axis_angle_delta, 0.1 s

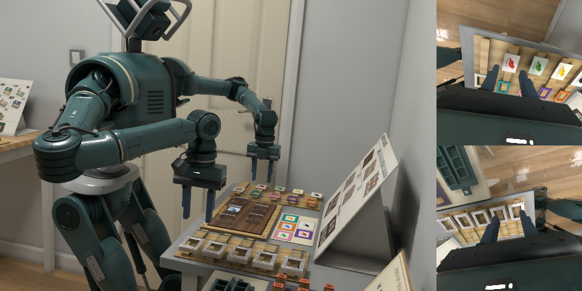R 354 -296 910, 0 -1 -100, -100 -1 0, 43. L 393 256 852, 0 0 -100, 100 -1 0, 43. Base. Camera 648 -1158 1282, -28 93 -22, 95 30 6

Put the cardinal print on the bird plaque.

right position: 0.0 0.0 0.0
left position: 0.1 0.9 -0.1; rotation: 0.87 0.17 0.46 0.1
